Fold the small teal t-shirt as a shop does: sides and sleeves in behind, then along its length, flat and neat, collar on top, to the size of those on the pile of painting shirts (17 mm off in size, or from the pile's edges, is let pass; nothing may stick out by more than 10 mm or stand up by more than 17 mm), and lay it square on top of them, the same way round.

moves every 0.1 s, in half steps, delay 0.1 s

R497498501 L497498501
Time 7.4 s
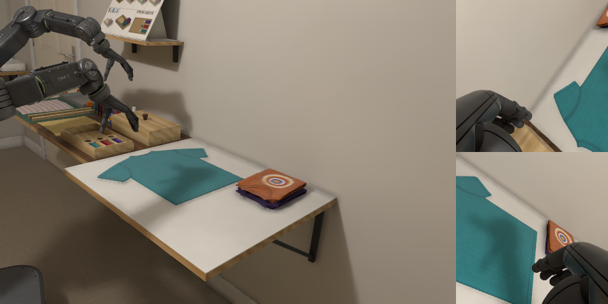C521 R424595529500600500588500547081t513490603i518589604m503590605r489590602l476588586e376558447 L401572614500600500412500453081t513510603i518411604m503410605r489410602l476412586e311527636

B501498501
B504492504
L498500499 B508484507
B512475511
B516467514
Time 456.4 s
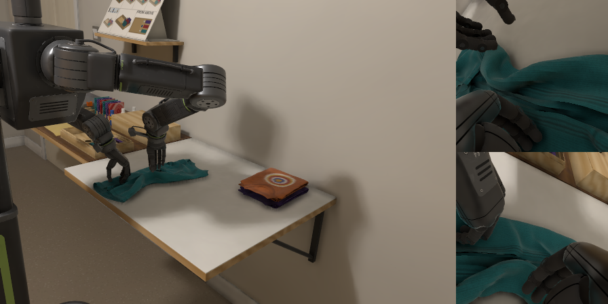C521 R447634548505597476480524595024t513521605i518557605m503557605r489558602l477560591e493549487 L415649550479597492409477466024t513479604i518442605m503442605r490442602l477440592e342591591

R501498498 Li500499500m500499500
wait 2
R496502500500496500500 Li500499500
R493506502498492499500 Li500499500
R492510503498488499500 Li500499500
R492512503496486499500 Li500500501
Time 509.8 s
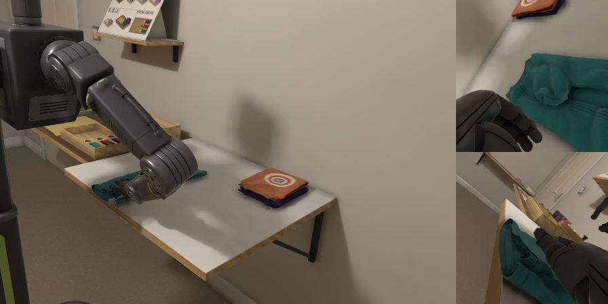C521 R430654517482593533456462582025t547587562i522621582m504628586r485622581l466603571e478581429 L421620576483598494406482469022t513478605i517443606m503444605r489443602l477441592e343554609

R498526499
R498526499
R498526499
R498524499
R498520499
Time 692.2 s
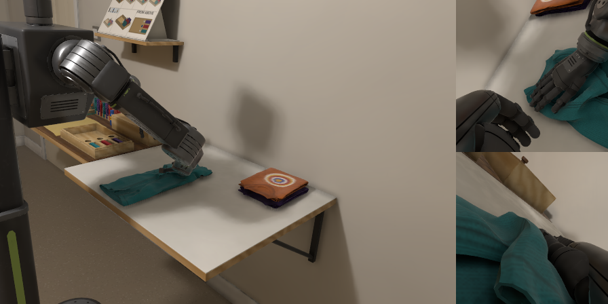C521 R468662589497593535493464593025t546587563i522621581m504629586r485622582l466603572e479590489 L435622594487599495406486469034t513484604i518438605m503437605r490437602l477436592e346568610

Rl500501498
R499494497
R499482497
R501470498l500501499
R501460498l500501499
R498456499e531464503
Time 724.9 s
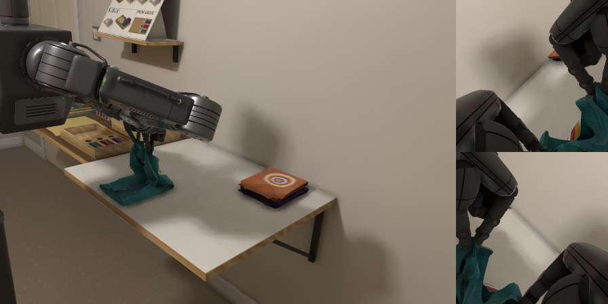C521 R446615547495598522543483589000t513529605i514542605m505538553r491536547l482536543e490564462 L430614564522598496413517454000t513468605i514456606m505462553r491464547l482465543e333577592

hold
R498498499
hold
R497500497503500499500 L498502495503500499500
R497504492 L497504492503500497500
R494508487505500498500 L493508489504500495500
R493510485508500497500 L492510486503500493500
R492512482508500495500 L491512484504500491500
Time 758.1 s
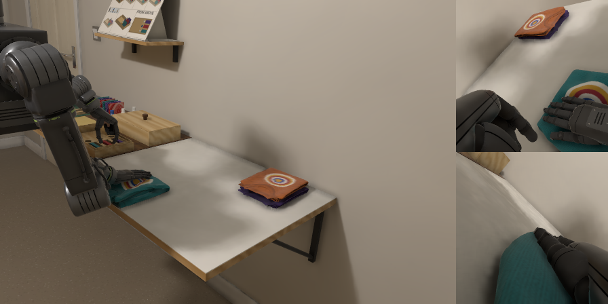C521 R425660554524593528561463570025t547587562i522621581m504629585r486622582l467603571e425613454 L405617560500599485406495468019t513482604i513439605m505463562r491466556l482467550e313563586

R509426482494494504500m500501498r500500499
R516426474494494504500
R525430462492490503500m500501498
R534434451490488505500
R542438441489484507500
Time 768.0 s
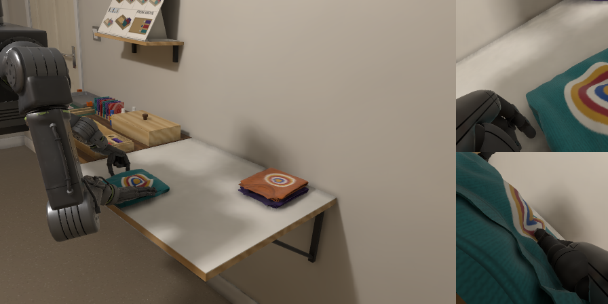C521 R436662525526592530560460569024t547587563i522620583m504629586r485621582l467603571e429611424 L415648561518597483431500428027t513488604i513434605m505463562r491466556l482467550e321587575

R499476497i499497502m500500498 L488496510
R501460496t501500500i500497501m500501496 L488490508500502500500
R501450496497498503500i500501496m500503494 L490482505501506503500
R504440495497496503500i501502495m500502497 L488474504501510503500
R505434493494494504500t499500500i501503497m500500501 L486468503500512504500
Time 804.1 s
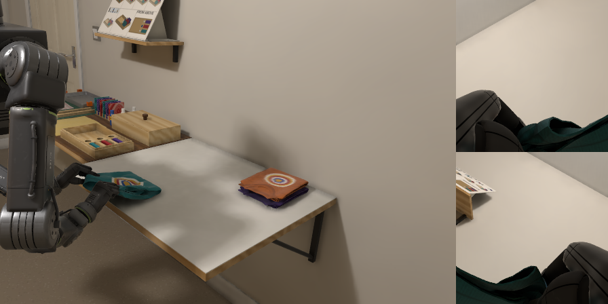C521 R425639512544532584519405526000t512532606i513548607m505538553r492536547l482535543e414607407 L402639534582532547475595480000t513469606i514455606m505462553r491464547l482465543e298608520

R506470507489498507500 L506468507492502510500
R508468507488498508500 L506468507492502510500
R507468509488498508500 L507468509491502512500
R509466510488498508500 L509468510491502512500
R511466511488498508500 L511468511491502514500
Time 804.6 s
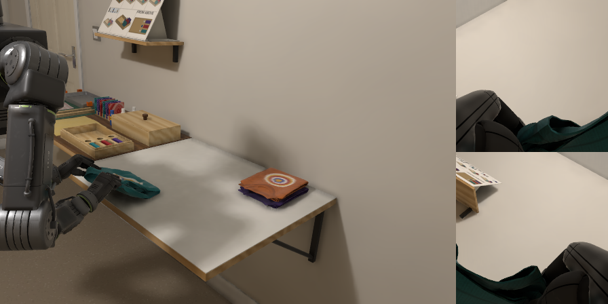C521 R426634513542541581524409534000t512532606i513548607m505538553r492536547l482535543e414605403 L403634536580541544468591475000t513469606i514455606m505462553r491464547l482465543e294605520

R511466511488498510500 L510466512491502514500
R512468513486498510500 L512466513491502514500
R512468513486498510500e467494490 L512466513491502514500
R514466514486498510500e458496493 L514468514489502513500
R516466515486496510500 L515466516489504513500
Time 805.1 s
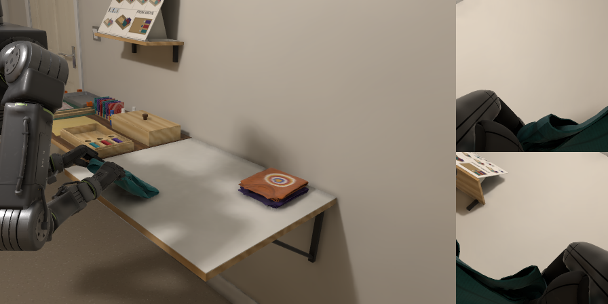C521 R428628515538551578529414542000t512532606i513548607m505538553r492536547l482535543e412603400 L406628538576551540459586469000t513470606i514455606m505462553r491464547l482465543e291604517

R517468517485496511500 L517468517488504515500
R516468519485496511500 L517466517490504515500
R519460518490498509500e433506520 L516464521491502514500e521506427
R519458518490498509500e500508513 L514464520491502512500e520508463
R519462518488496508500 L518462520492504510500e513512522
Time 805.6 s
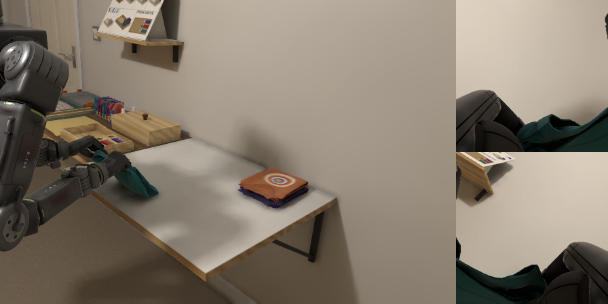C521 R431622519532561573534421551000t512532606i513548607m505538553r492536547l482535543e399604402 L409622541571561534450578464000t513470606i514456606m505462553r491464547l482465543e293604506

R518470520484496509500 L521466519491504514500e508512580
R515482516482494508500e595506508 L518476513491504514500
R507492509487496506500e562502506
Re531500503
L498498499499502502500
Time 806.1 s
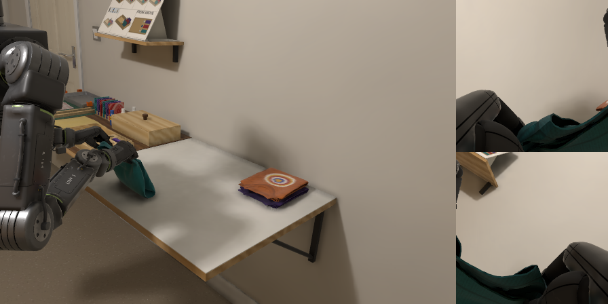C521 R435617522527568568537428558000t512532606i513548607m505538553r492536547l482535543e412605403 L412617544567568529443572460000t513470606i514456606m505462553r491464547l482465543e295606515

hold
hold
hold
hold
hold
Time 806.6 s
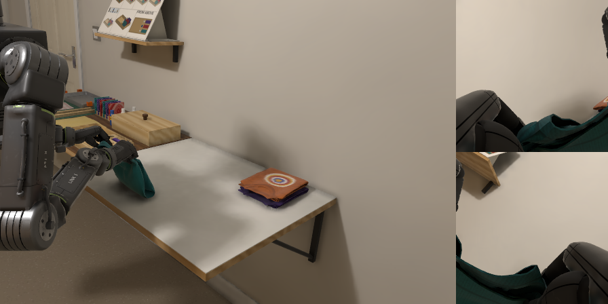C521 R435617522526569567537428559000t512532606i513548607m505538553r492536547l482535543e414605403 L412617544566569529442572460000t513470606i514456606m505462553r491464547l482465543e294606517

hold
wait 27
R508490507495500502500 L508490507496500505500
R514482514491498507500 L514482514492502510500
R520476520486498510500 L520476520491502514500
R521474523483496511500 L521476523490504515500
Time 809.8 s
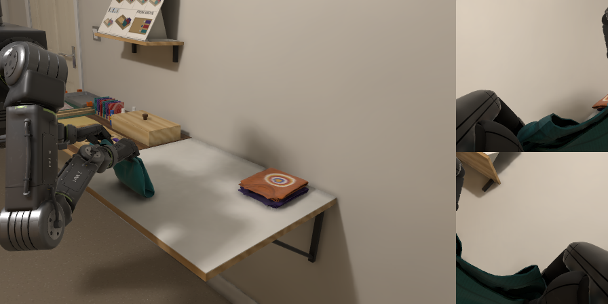C521 R436615523525571566538431561000t512532606i513548607m505538553r492536547l482535543e417605404 L413615545565571527441569459000t513470606i514456606m505462553r491464547l482465543e295606521

R521474523483496511500 L521474523490504515500
R521474523484494509500 L522474521489504517500
R521476523484496509500 L521474523489504517500
R521476523482496508500 L522476521489504517500
R521476523481496510500 L521478523490504515500
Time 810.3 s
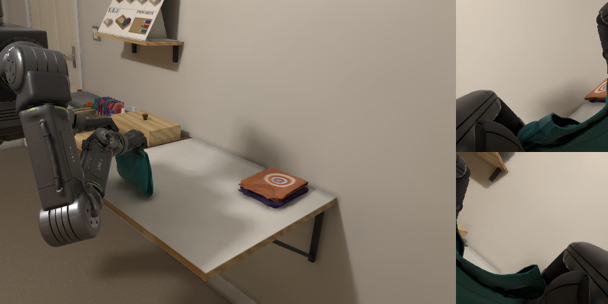C521 R440611527518579558541440569000t512532606i513548607m505538553r492536547l482535543e432605412 L417611550557580520433559456000t513470606i514456606m505462553r491464547l482465543e302607536

R521476523483496511500 L521478523490504515500
R520478520484496509500 L522476521492504516500
R520476520484498509500 L520476520492504516500
R518476520485498507500 L518474520492502514500i506529484
R517474517486498508500 L517474517491502514500e544486547
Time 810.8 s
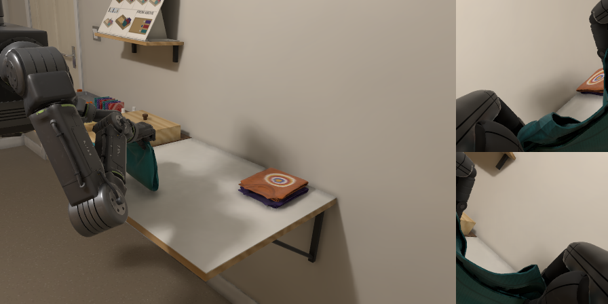C521 R444607532512586549543451576000t512532606i513548607m505538553r492536547l482535543e443604421 L421607554548586514426549454000t513470606i514456606m505462553r491464547l482465543e311606547

R515474516486498508500 L515474516491502512500
R513472516488498508500 L514474514493502512500
R512472513489498507500 L512474513493502512500
R510472512489498507500 L511472511494502511500
R509472510490498505500 L509472510494502511500
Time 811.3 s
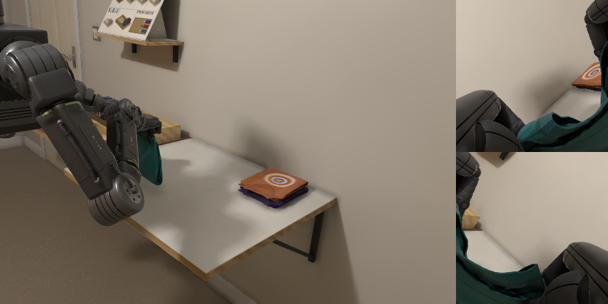C521 R447602535507591541545460580000t512532606i513548607m505538553r492536547l482535543e450603430 L424603557541591509422540452000t513470606i514456606m505462553r491464547l482465543e319603555

R510472508490498505500 L507470509495502509500
R508472507490498505500 L506470507495502509500
R506470507492498505500e529484532 L506470507495502509500
R504472506492498503500e531480531 L505472504495502509500e532484527
R503472503492498503500e535476526 L505474504e528478534
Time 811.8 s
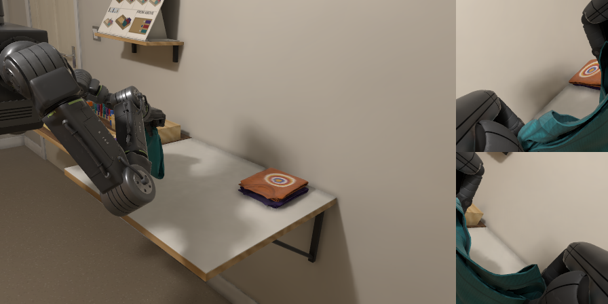C521 R449597537503593535545467583000t512532606i513548607m505538553r492536547l482535543e454600437 L426597559535593505419533452000t513470606i514456606m505462553r491464547l482465543e326601560

R503474503492500503500e536472524 L503474503497500507500e521468542
R503476503494500504500e537468520 L503476503498500506500e518458549
R503478503494500504500e546458515 L503476503498500506500e513450556
R501480503495498502500e551450511 L501480503496502505500e509444557
R502480501495498502500e550448510 L501480503496502505500e506444552
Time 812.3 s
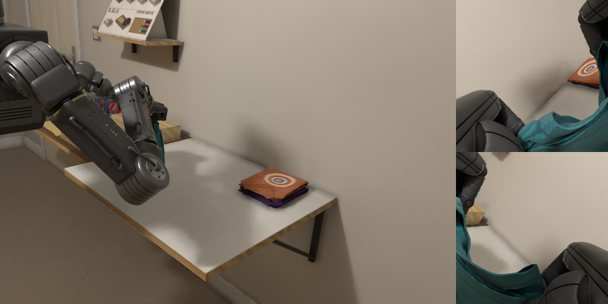C521 R450593537501595531545472585000t512532606i513548607m505538553r492536547l482535543e461595441 L427593560531595503417529452000t513470606i514456606m505462553r491464547l482465543e330595568

R502482501e542452507 L501482503e505450544
R503486499497500503500e530466505 L499486502499500504500e504466529
R501492498 Le503480516
hold
hold
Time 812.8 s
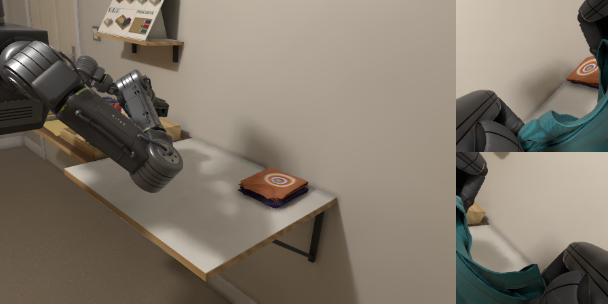C521 R450590538500596529545474585000t512532606i513548607m505538553r492536547l482535543e469587442 L427590561529596501416526452000t513470606i514456606m505462553r491464547l482465543e331587576

hold
hold
hold
hold
R497498497 L499498497
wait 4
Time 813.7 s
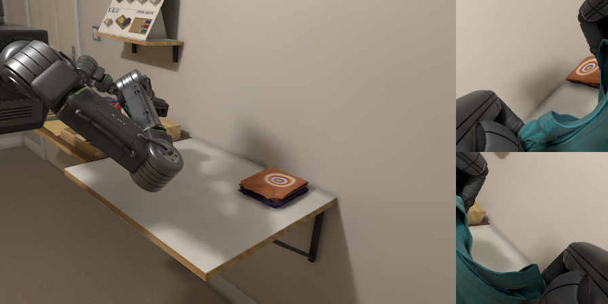C521 R450590537499596529545474585000t512532606i513548607m505538553r492536547l482535543e469587442 L427590560529596501416526452000t513470606i514456606m505462553r491464547l482465543e331586576

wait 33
B502497500
B505489501
B510479501
R506500496500500500500 L506500496500500500500 B515470502
B520462502
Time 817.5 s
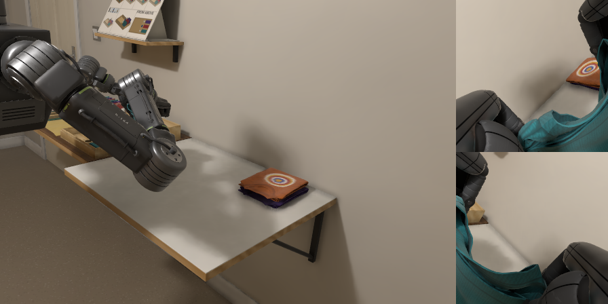C521 R453590537500596529545474586000t512532606i513547607m505538553r492536547l482535543e473587441 L430590560529596501417526451000t513470606i514456606m505462553r491464547l482465543e336586574

B524455503
B527449503
L499498497 B529444504
B531441504
B532439504
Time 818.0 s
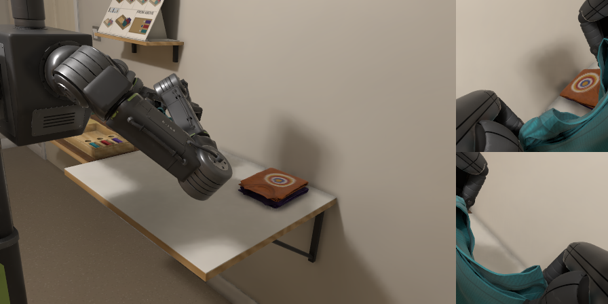C521 R480590530500596529544474586000t512532606i513547607m505538553r492536547l482535543e500587435 L456590553529596501417526450000t513470606i514456606m505462553r491464547l482465543e361587566

B533438504
B532438504
B531441504
B529445504
B526450503
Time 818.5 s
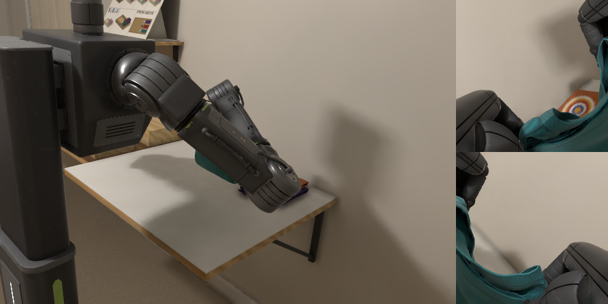C521 R514590521499596529543474587000t512532606i513547607m505538553r492536547l482535543e535587427 L491590544529596502418526449000t513470606i514456606m505462553r491464547l482465543e394587556

B522456502
B518464502
B514473502
B510482502
B505491501
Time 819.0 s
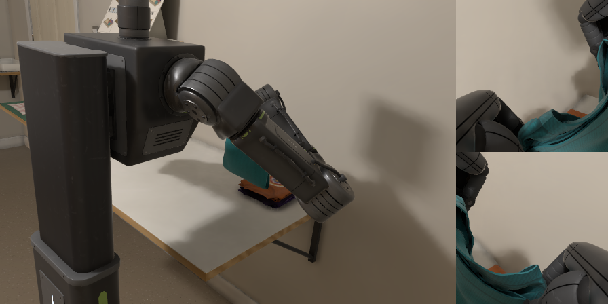C521 R537590516498596529542474587000t512532606i513547607m505538553r492536547l482535543e559587422 L513590538529596502418526449000t513470606i514456606m505462553r491464547l482465543e416586550

hold
hold
hold
hold
hold
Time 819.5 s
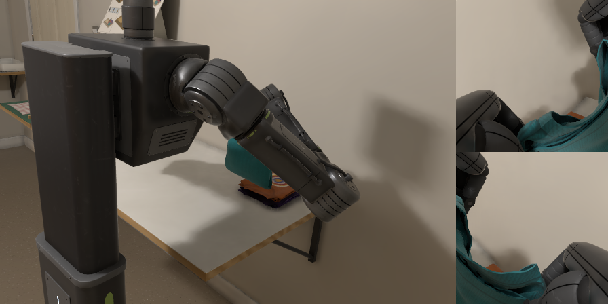C521 R538590516499596529542474587000t512532606i513547607m505538553r492536547l482535543e561587421 L515590538529596502418526448000t513470606i514456606m505462553r491464547l482465543e419587549

hold
hold
hold
hold
hold
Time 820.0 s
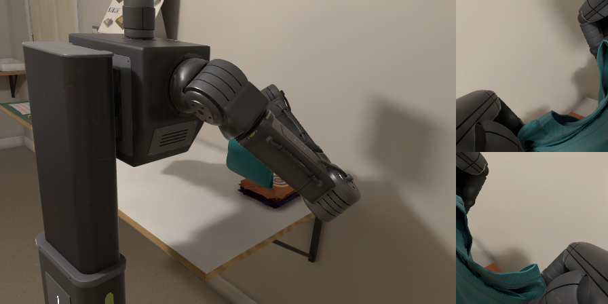C521 R539590516499596529542474587000t512532606i513547607m505538553r492536547l482535543e561587421 L515590538529596502418526448000t513470606i514456606m505462553r491464547l482465543e419587549

hold
hold
hold
hold
hold
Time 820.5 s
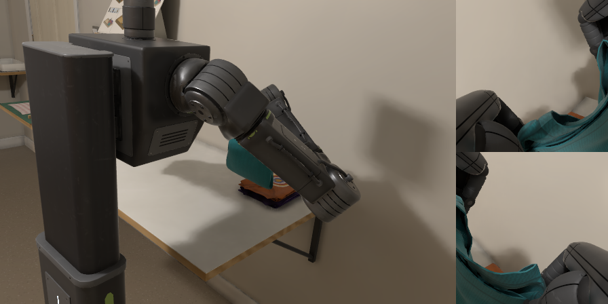C521 R539590516499596529542474587000t512532606i513547607m505538553r492536547l482535543e561587421 L515590538529596502418526448000t513470606i514456606m505462553r491464547l482465543e419587549

hold
hold
hold
hold
hold
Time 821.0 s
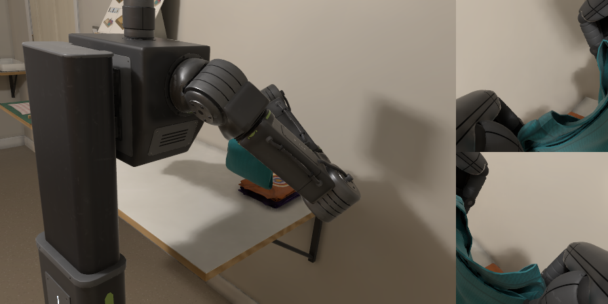C521 R539590516499596529542474587000t512532606i513547607m505538553r492536547l482535543e561587421 L515590538529596502418526448000t513470606i514456606m505462553r491464547l482465543e419587549

hold
hold
hold
hold
hold
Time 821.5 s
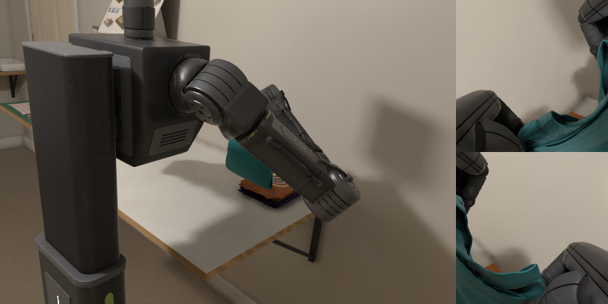C521 R539590516499596529542474587000t512532606i513547607m505538553r492536547l482535543e561587421 L515590538529596502418526448000t513470606i514456606m505462553r491464547l482465543e419587549

hold
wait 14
R501498503500502500500 L501498503500502500500
R506498507 L506498507500504500500e500484513
R510498512e508490507 L509498510e502478518
R514498514500502500500e512482507 L511498515e504474518
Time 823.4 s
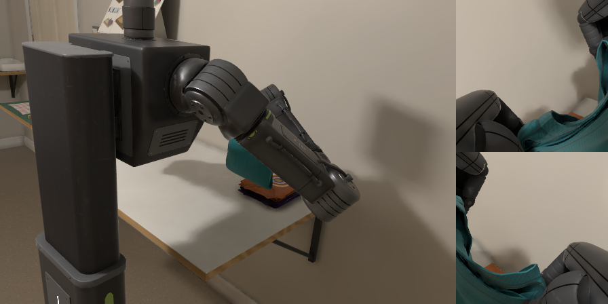C521 R539590516499596529543474587000t512532606i513547607m505538553r492536547l482535543e561587422 L515590538529596502418526449000t513470606i514456606m505462553r491464547l482465543e419586550

R515498516e517478506 L513498516e504476517
R517498517e517476506 L516498519e507476515
R518498520e516476508 L518498520e509476516
R520498520e515476510 L520498520e511478515
R521496523e515476510 L521498523e512482513
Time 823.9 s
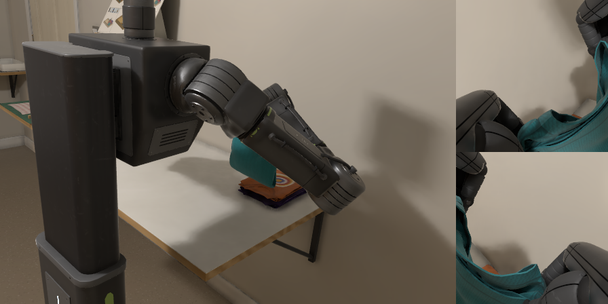C521 R542590520499596529543474586000t512532606i513547607m505538553r492536547l482535543e564583423 L518590541529596501417526450000t513470606i514456606m505462553r491464547l482465543e419581553

R522496526e517476513 L522498526
R524496526 L524498528
R525496529 L525498529
R527496530 L525496529
R527496530 L527496530
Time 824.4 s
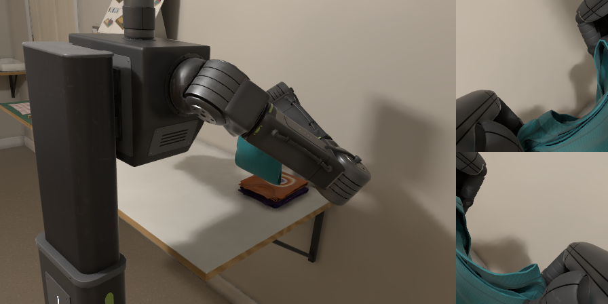C521 R547590525499596529543475586000t512532606i513547607m505538553r492536547l482535543e566579426 L523590547529596501417526450000t513470606i514456606m505462553r491464547l482465543e422579555

R527496530 L529496532500498500500
R529496532 L530496533
R532494534 L530496533
R532494535502498501500 L532496535
R533494536 L532496535
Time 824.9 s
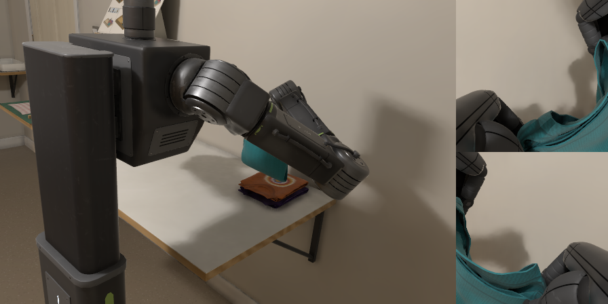C521 R553589531499596529543475586000t512532606i513547607m505538553r492536547l482535543e567578430 L529590553529596501418525449000t513470606i514456606m505462553r491464547l482465543e427578555

R533494536 L533494536
R533494536 L533494538
R535494539 L535494539
R535492539 L535494539
R535494539 L535494539
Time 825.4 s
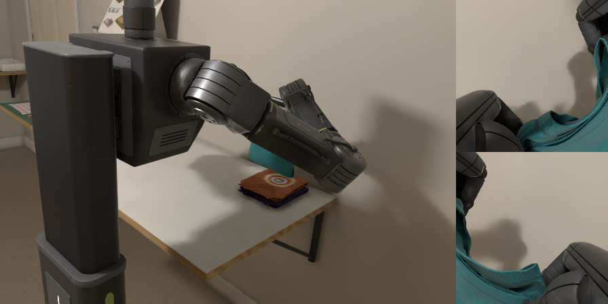C521 R560589539498596529543474587000t512532606i513547607m505538553r492536547l482535543e567576435 L536589561529596501418525449000t513470606i514456606m505462553r491464547l482465543e432576556

R535494539 L535494539
R535494539 L535496539
R533496538498500499500 L533498538500498500500
R533498536 L531500537
R532502535 L530502535
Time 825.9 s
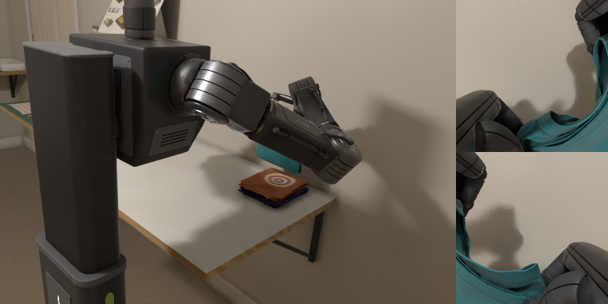C521 R567588547498596529543475587000t512532606i513547607m505538553r492536547l482535543e566574441 L543589568528596501418525449000t513470606i514456606m505462553r491464547l482465543e438574556

R530504533 L530504533
R529506532 L529508532
R527508530500500500500 L527510530
R524512528 L524514528
R522514526 L521516525499500502500
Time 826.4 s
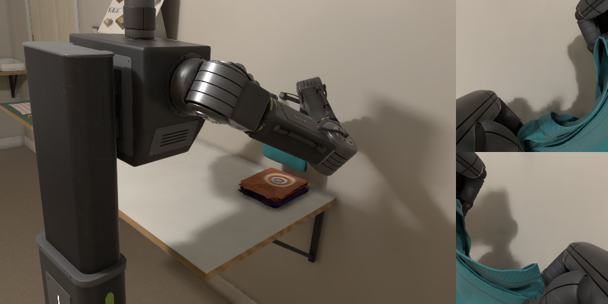C521 R573589554498596528542476587000t512532606i513547607m505538553r492536547l482535543e565572448 L549590575528596501418525449000t513470606i514456606m505462553r491464547l482465543e444572555

R519518522 L519518522
R518518520498500499500 L518520520
R517522517 L515522516
R515522516 L513524516
R513522516 L512524513500498500500
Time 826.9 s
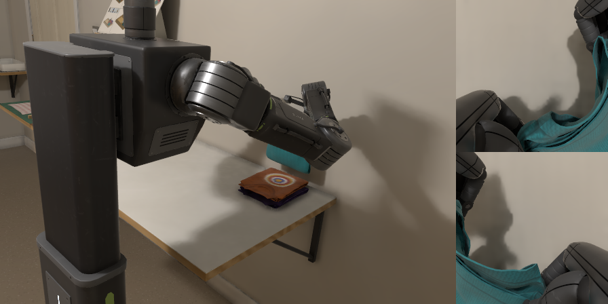C521 R577593558498596527542476588000t512532606i513547607m505538553r492536547l482535543e563571452 L553594580527596500418523448000t513470606i514456606m505462553r491464547l482465543e449571554

R512522513500500500500 L510524512
R508520512 L509522510499498502500
R509520510 L507520509
R508518507499500502500 L508518507
R506516507 L506516507
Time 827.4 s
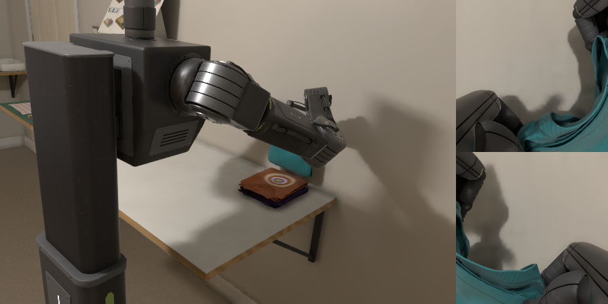C521 R580597562497596527542477588000t512532606i513547607m505538553r492536547l482535543e561571455 L556599583527596500418523448000t513470606i514456606m505462553r491464547l482465543e452572552

hold
hold
hold
hold
hold
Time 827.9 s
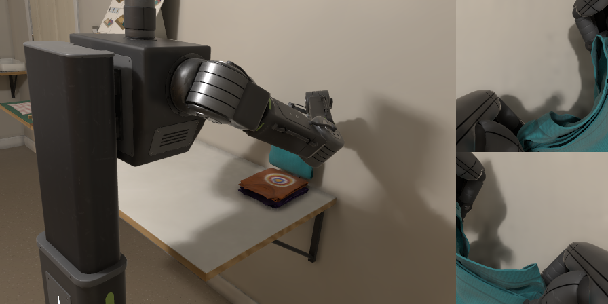C521 R581600563497596527542477588000t512532606i513547607m505538553r492536547l482535543e560571456 L557601584526596500418523448000t513470606i514456606m505462553r491464547l482465543e454572551

hold
hold
R499498497
hold
hold
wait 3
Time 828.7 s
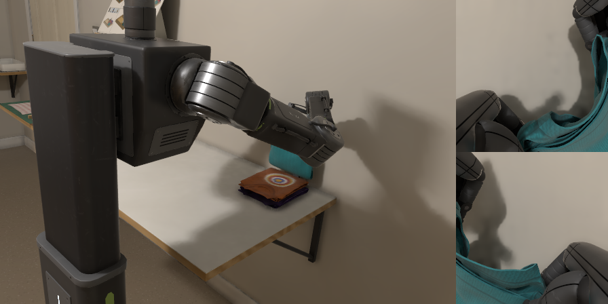C521 R581600563497596527542477588000t512532606i513547607m505538553r492536547l482535543e560571456 L557601584526596500418523448000t513470606i514456606m505462553r491464547l482465543e454572551

R500502500498500499500 L500502500
R502506501 L502504501
R501508503 L501508503
R502510501 L501510503
R498512499503500499500 L500514500
R497516497 L497516497503500499500
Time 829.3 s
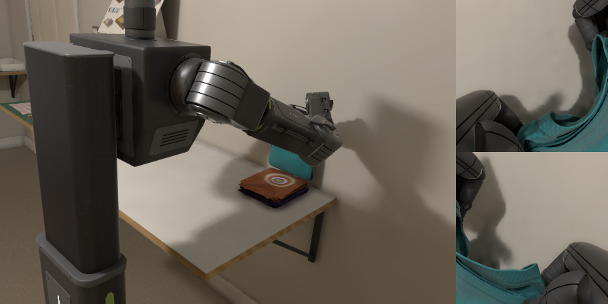C521 R582601563497597526542478588000t512532606i513547607m505538553r492536547l482535543e560571457 L557603585526596500418522448000t513470606i514456606m505462553r491464547l482465543e454572551

R494516493505500498500 L495516492503500497500
R492514488505500498500 L489514489504500495500
R487512484508500497500 L486512486505500493500
R486510482508500495500 L484508485505500491500
R484506481510502495500 L484506481505498491500
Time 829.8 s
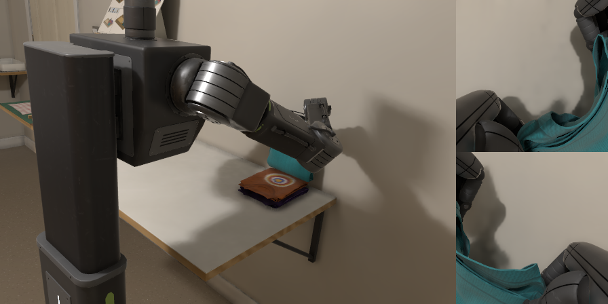C521 R581604562498596529542474587000t512532606i513547607m505538553r492536547l482535543e559574455 L556606584529596502419526448000t513470606i514456606m505462553r491464547l482465543e452574550

R481506478510502495500 L481504478506498489500
R481502478510502495500 L479502477506498489500
R479502475510502495500 L479500475506498489500
R478502474511502493500 L477502476506498489500
R478504474511502493500 L477504476506498489500
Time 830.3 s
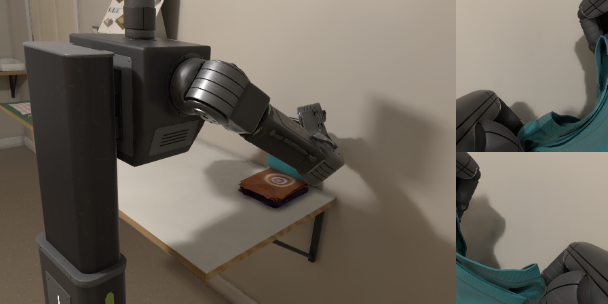C521 R577605558502593536542467584000t512532606i513547607m505538553r492536547l482535543e560579449 L553607580535593507421533448000t513470606i514456606m505462553r491464547l482465543e446580550

R477506476511502493500 L477506476509498488500
R477508476512502496500 L477508476508498490500
R479510475512502496500 L479510475506498489500
R479512475510500495500 L479510475506500489500
R479514477511500493500 L479512475506500489500
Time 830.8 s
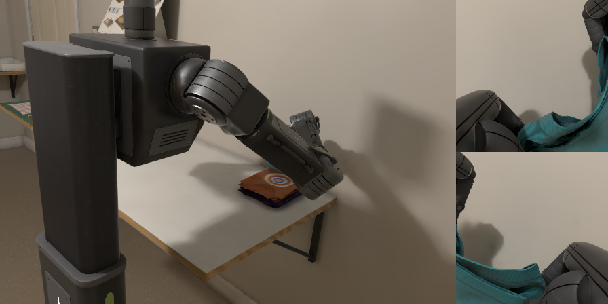C521 R574607554506590543542459581000t512532606i513548607m505538553r492536547l482535543e558585442 L549608576541590512425541449000t513470606i514456606m505462553r491464547l482465543e440586548

R479516477511500493500 L479514477506500489500
R479518477511500493500 L479516477506498489500
R479516477511500493500 L481516478508498490500
R481518478511502493500 L481516478509498488500
R481518478513502494500 L481516478509498488500
